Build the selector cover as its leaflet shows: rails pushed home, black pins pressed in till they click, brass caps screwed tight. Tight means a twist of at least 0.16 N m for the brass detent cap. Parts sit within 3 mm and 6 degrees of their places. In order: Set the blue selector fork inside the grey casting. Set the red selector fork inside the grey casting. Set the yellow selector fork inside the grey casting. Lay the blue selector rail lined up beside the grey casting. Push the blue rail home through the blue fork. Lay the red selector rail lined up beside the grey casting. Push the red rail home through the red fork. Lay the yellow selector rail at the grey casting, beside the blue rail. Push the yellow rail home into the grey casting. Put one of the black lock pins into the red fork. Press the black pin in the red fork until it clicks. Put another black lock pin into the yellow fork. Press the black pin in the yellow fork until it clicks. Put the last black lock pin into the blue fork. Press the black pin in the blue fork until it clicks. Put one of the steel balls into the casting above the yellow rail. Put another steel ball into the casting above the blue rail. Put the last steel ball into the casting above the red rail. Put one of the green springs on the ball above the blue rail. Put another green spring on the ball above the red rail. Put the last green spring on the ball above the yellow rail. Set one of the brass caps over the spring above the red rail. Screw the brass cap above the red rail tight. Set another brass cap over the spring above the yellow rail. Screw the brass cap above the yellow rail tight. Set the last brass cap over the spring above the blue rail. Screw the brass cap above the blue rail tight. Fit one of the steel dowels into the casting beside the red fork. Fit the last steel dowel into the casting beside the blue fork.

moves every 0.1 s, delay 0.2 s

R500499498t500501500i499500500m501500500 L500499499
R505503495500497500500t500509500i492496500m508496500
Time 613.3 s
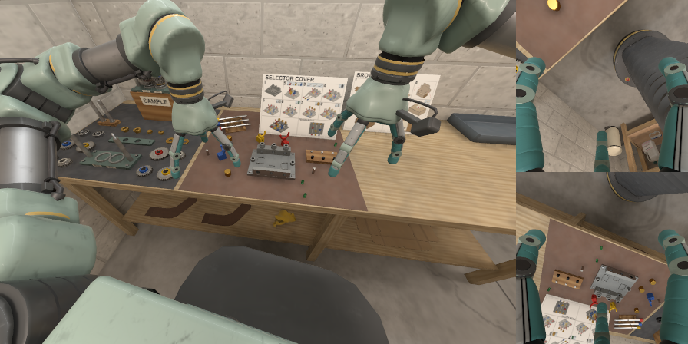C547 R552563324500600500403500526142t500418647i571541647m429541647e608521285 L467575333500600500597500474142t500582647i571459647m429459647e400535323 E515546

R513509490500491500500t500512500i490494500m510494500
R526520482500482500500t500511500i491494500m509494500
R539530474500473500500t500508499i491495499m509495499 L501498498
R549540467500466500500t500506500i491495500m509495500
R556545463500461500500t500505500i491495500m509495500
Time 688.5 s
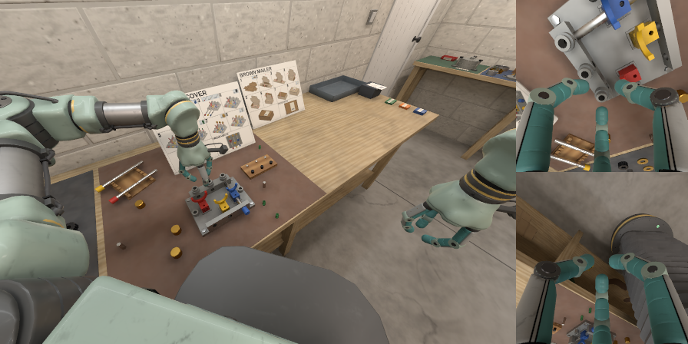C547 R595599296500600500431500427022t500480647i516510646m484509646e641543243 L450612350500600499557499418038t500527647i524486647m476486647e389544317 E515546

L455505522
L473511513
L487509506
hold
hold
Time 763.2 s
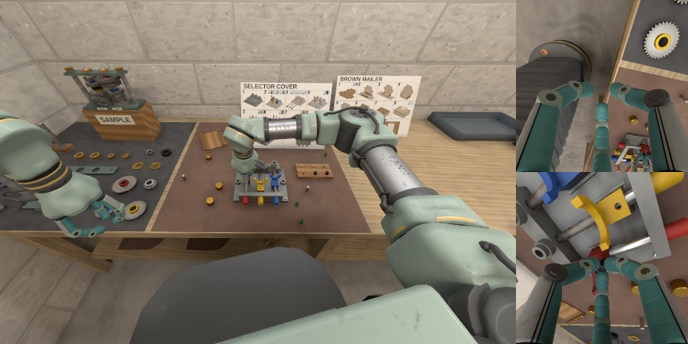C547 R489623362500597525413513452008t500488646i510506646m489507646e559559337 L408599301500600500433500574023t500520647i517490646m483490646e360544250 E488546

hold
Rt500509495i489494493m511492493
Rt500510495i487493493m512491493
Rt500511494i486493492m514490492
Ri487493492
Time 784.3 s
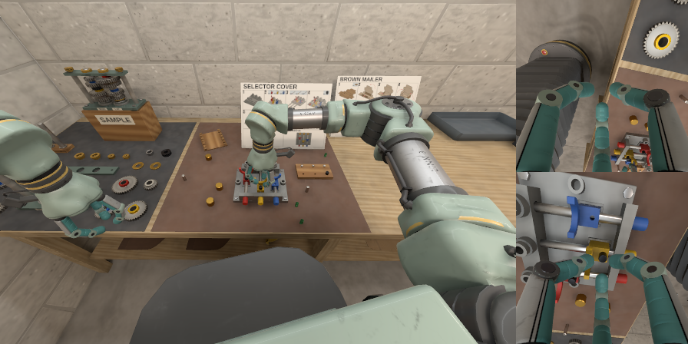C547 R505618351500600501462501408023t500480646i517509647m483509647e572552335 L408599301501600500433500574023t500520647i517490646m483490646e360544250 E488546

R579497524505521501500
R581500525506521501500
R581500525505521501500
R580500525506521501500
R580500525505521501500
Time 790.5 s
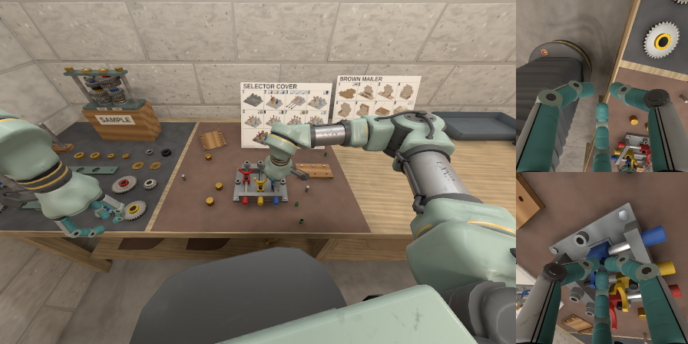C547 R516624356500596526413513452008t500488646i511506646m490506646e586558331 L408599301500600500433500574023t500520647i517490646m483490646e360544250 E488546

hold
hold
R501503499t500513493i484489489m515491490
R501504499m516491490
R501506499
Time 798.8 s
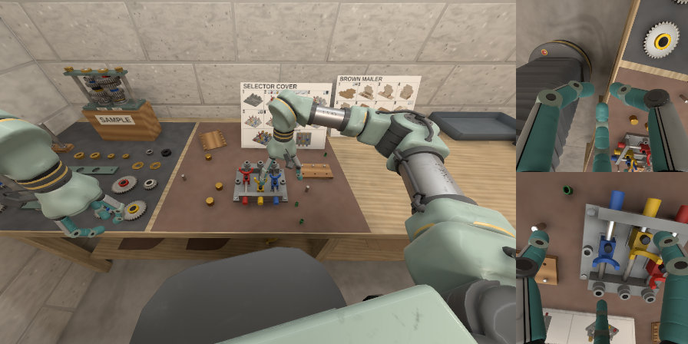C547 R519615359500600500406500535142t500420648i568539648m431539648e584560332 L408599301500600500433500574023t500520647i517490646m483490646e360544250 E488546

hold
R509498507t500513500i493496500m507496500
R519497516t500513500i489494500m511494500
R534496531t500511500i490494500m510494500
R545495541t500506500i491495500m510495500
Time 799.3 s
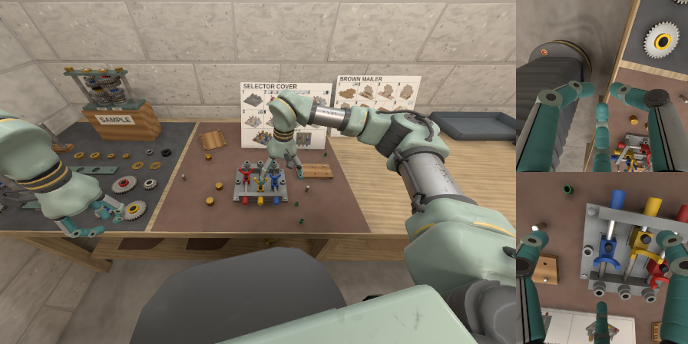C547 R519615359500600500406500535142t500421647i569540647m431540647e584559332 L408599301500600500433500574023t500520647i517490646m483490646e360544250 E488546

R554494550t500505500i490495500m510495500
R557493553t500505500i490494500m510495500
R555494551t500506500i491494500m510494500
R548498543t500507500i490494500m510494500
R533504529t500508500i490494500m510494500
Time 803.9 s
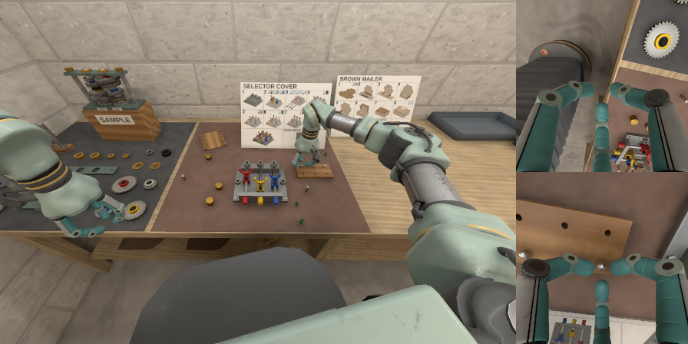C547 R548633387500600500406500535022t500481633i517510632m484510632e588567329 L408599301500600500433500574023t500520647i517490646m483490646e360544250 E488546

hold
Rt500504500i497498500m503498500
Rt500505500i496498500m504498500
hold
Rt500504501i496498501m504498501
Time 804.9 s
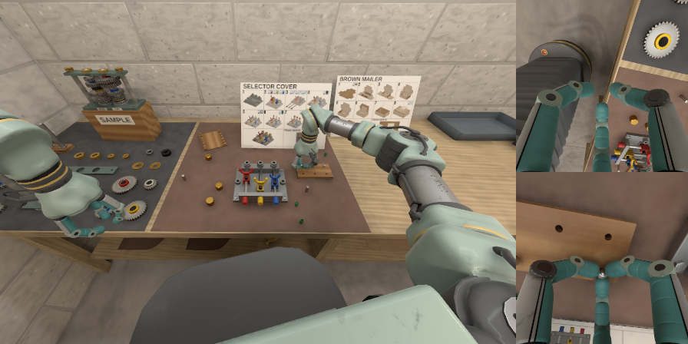C547 R548637388500600500406500535009t500487633i511506633m489507633e588569329 L408599301500600500433500574023t500520647i517490646m483490646e360544250 E488546

hold
Rt500504499
Rt500503499m503497498
hold
hold
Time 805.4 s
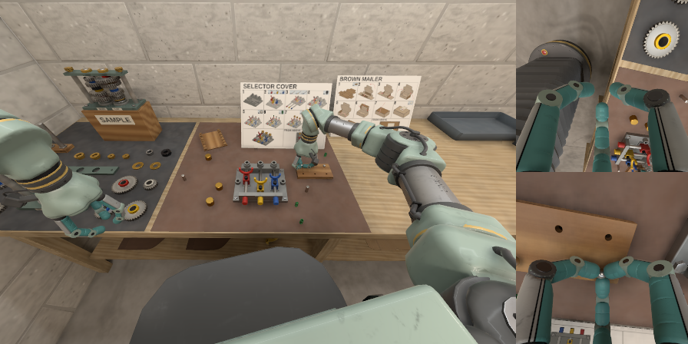C547 R548638388500600500406500535007t500488632i510506632m490507632e588569329 L408599301500600500433500574023t500520647i517490646m483490646e360544250 E488546

R501489499
R499476498
R489460498
R475453496
R454459493
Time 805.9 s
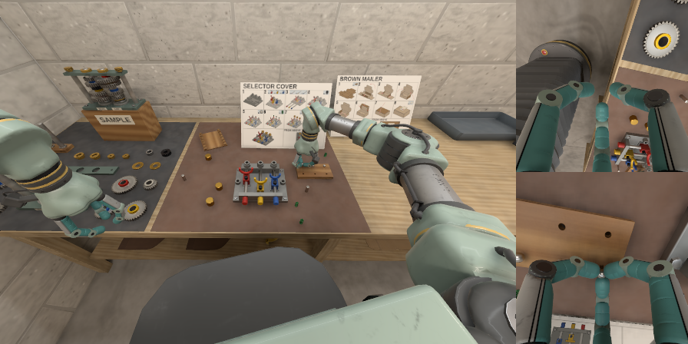C547 R548635387500600500406500535007t500488632i510506632m490506632e588568329 L408599301500600500433500574023t500520647i517490646m483490646e360544250 E488546

R436472491
R424483490
R419488490
R419488490
R420489489
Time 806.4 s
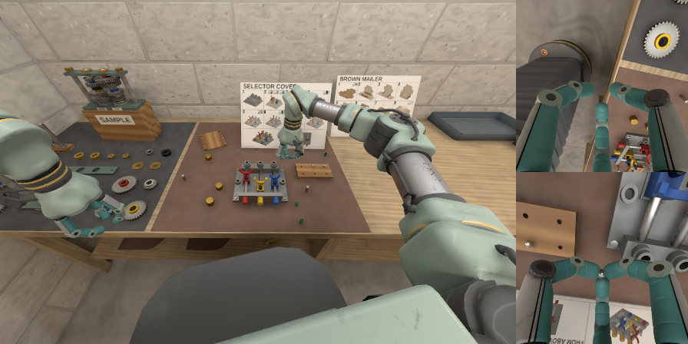C547 R527621385500600500406500535007t500488632i510506632m490506632e578561333 L408599301500600500433500574023t500520647i517490646m483490646e360544250 E488546

R422489489
R428492490m502496498
R444499492
R464507494
R483509497t500503498i498498499m503498498
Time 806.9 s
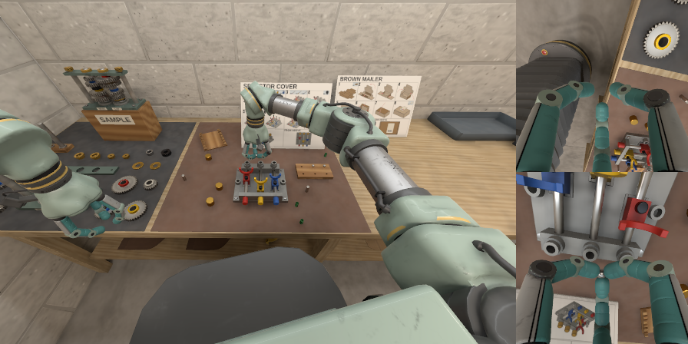C547 R495618381500600500406500535007t500488632i510506632m490506632e553559337 L408599301500600500433500574023t500520647i517490646m483490646e360544250 E488546

R495506498t500502499i497499499m504500499
Ri498499499m503500499
R501500498t500503502i498499502m502500502
Rm502499502
Rt500503502i497499502m503499502
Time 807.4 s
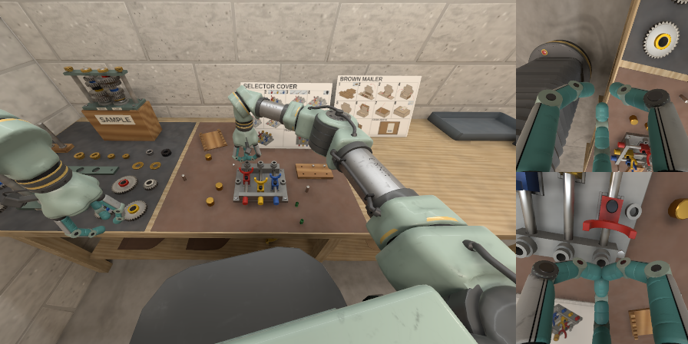C547 R489620381500600500406500535001t500491631i507504630m493504630e544560337 L408599301500600500433500574023t500520647i517490646m483490646e360544250 E488546

Rt500501499i499499499m501500499
Rt500503497i496498497m504498497
Rt500504497i496497497
R502498499t500504498
hold
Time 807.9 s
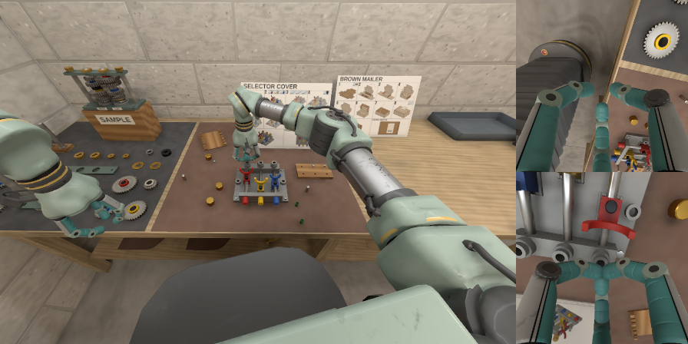C547 R489620381500600500406500535000t500492633i507504633m493504633e544560337 L408599301500600500433500574023t500520647i517490646m483490646e360544250 E488546

hold
R508490499t500503498i497498498
R518484500t500498499i501500499m499501499
R539486502t500491499i507503499m493504499
R559496504t500489500i510505500m491506500
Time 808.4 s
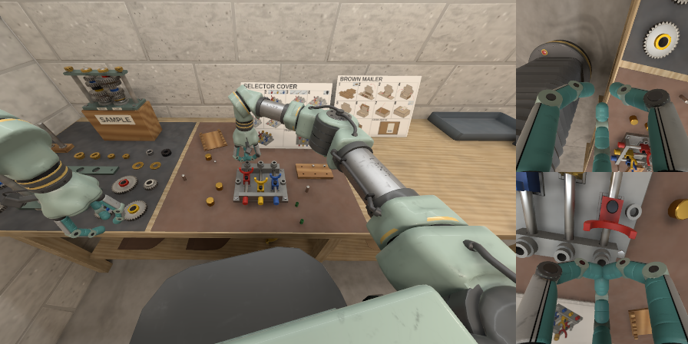C547 R489620381500600500406500535000t500493633i506504633m493504633e545560337 L408599301500600500433500574023t500520647i517490646m483490646e360544250 E488546

R575505506t500491500
R583510507
R585511507i502501500m498501500
R586511506
R586511506
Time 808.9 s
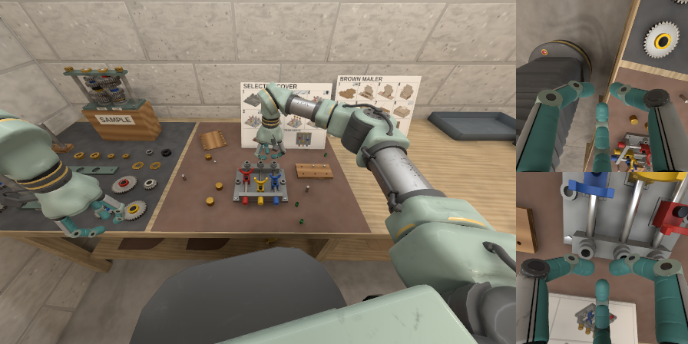C547 R514619383500600500406500535021t500481633i516509633m484510633e564559336 L408599301500600500433500574023t500520647i517490646m483490646e360544250 E488546

R585511506
R583511506
R577512506
R560515504
R540518502
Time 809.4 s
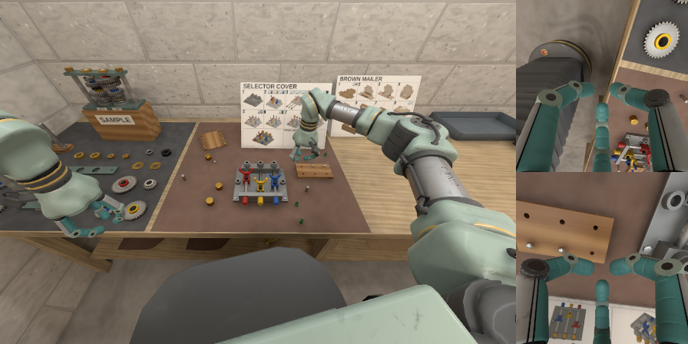C547 R548624386500600500406500535022t500481633i516509633m484510632e588561330 L408599301500600500433500574023t500520647i517490646m483490646e360544250 E488546

R520514500
hold
hold
hold
hold
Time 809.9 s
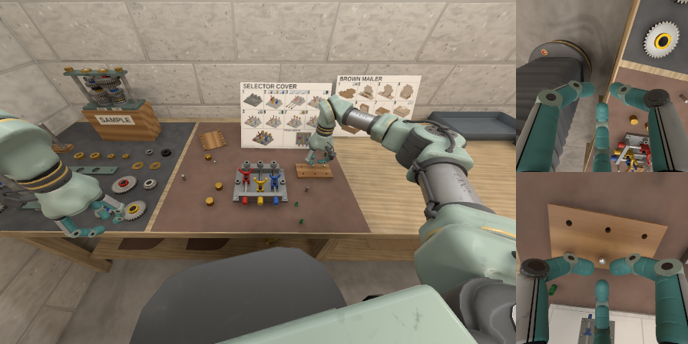C547 R561630387500600500406500535022t500481633i516509633m484510632e596564326 L408599301500600500433500574023t500520647i517490646m483490646e359544250 E488546

hold
R500499499
R499504499
R499513499
R499520499
R500522499
R500517499
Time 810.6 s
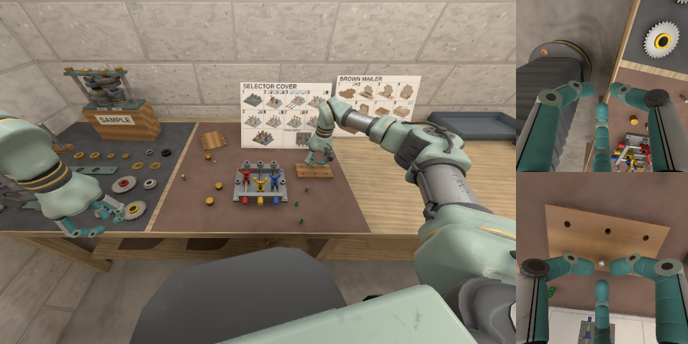C547 R561632387500600500406500535022t500481633i516509633m484510632e596565326 L408599301500600500433500574023t500520647i517490646m483490646e360544250 E488546

R500510499
hold
hold
Rt500505500i496498500m504498500
hold
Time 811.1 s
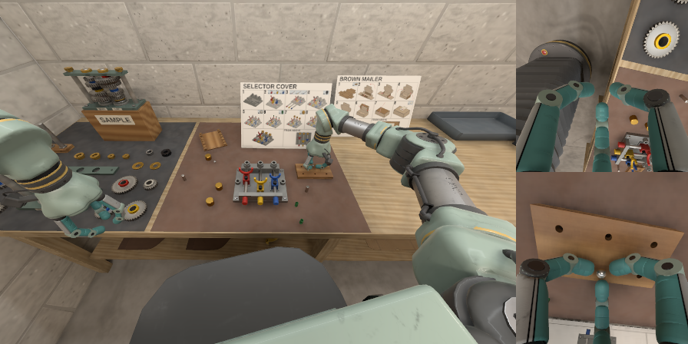C547 R561637388500600500406500535022t500481632i516509632m484509632e595568326 L408599301500600500433500574023t500520647i517490646m483490646e360544250 E488546

Rt500505500i496498500m504498500
Rt500504501i496498501m504498501
Rt500501501i496498501m504498501
Rt500498501i496498501m504498501
R501501498t500501499i499500499m501499499
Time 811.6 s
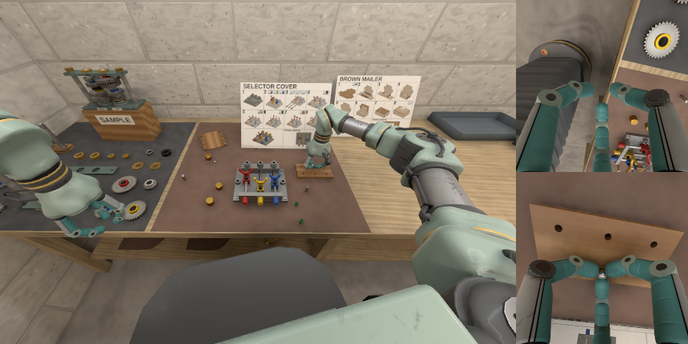C547 R561637388500600500406500535010t500487632i512506632m488507632e594568326 L408599301500600500433500574023t500520647i517490646m483490646e360544250 E488546

Rt500504498i497499497m503498497
hold
Rt500504498i496498497m504498497
hold
Ri497497498
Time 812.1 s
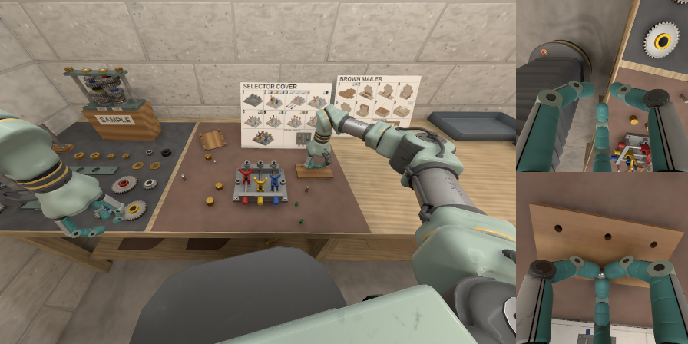C547 R561638388500600500406500535008t500488632i510506632m490506632e595568326 L408599301500600500433500574023t500520647i517490646m483490646e360544250 E488546

Rm503497498
hold
R500498498
R501489498
R498479498
R483471497
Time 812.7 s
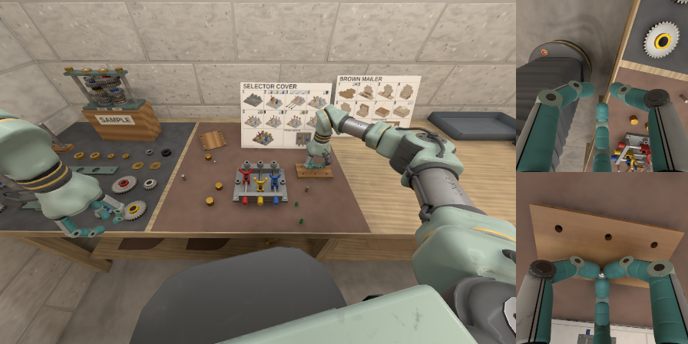C547 R561638388500600500406500535007t500488632i510506632m490506632e595568326 L408599301500600500433500574023t500520647i517490646m483490646e360544250 E488546

R464469495
R444472492
R433476491
R426480490
R425481490
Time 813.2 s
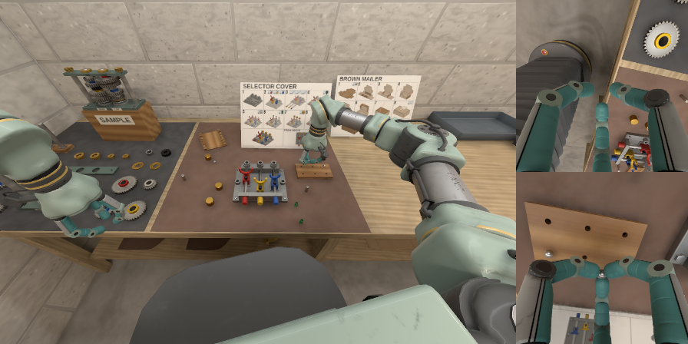C547 R552628386500600500406500535008t500488632i510506632m490506632e592563328 L408599301500600500433500574023t500520647i517490646m483490646e359544250 E488546

R425482490
R426482490
R429482491
R434485491
R450495493
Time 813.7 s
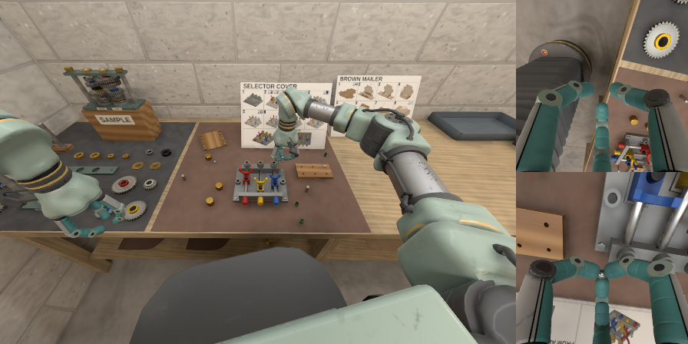C547 R522621383500600500406500535008t500488632i510506632m490506632e574560334 L408599301500600500433500574023t500520647i517490646m483490646e360544250 E488546

R468505495
R485508497
hold
hold
hold
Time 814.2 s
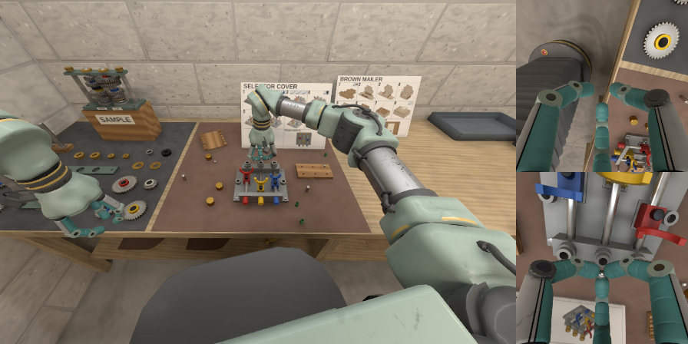C547 R503620381500600500406500535008t500488632i510506632m490506632e559560337 L408599301500600500433500574023t500520647i517490646m483490646e360544250 E488546

hold
R501501499
R501503499
R501506499
R501507499
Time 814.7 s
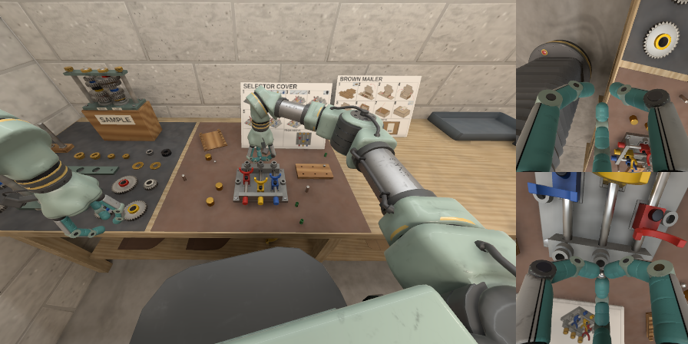C547 R502620381500600500406500535008t500488632i510506632m490506632e558560337 L408599301500600500433500574023t500520647i517490646m483490646e360544250 E488546

R501507499
R501506499
R501505499
R502504499
hold
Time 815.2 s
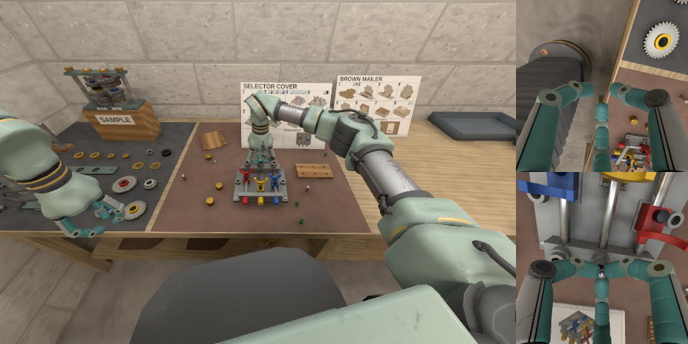C547 R502624381500600500406500535008t500488632i510506632m490506632e558562337 L408599301500600500433500574023t500520647i517490646m483490646e360544250 E488546

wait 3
Rt500502499i499498499m501498499
Rt500499500i499500500m501500500
Rt500498500i501501500m499501500
Rt500497500i503502500m497502500
Rt500497500i503502500m497502500
Ri503502500
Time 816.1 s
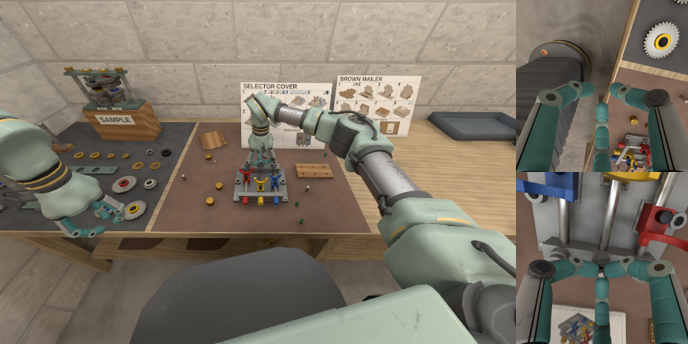C547 R502625381500600500406500535009t500487632i511506632m489507632e558563337 L408599301500600500433500574023t500520647i517490646m483490646e360544250 E488546

Rt500498500m498501500
hold
R501493499t500498500i502501500m497501500
R501482499t500498500
R509474500
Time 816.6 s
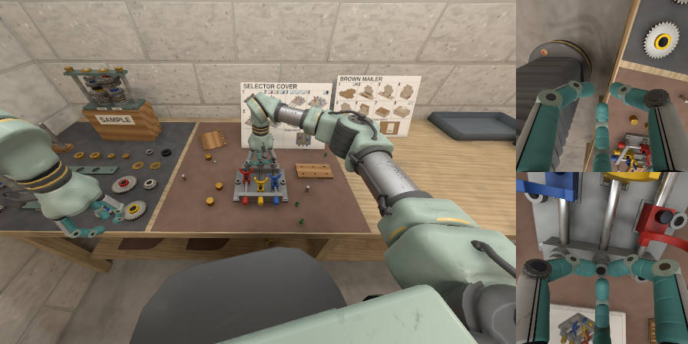C547 R502625381500600500406500535017t500483632i514508632m486508632e558563337 L408599301500600500433500574023t500520647i517490646m483490646e360544250 E488546

R524472501
R543480503
R561492504
R572503505
R577509506
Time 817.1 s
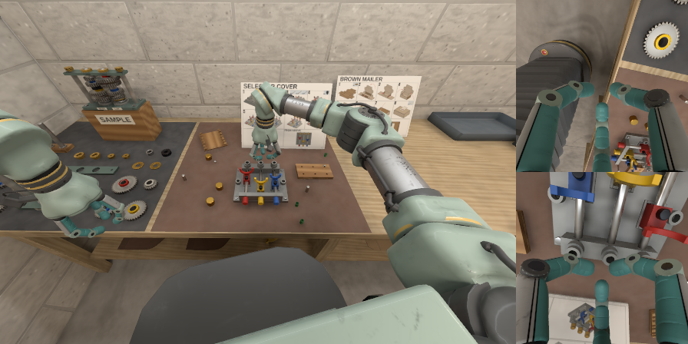C547 R506618381500600500406500535021t500481632i516509632m483509632e563558336 L408599301501600500433500574023t500520647i517490646m483490646e360544250 E488546

R579512506
R579512506
R579512506
R578512505
R577511505
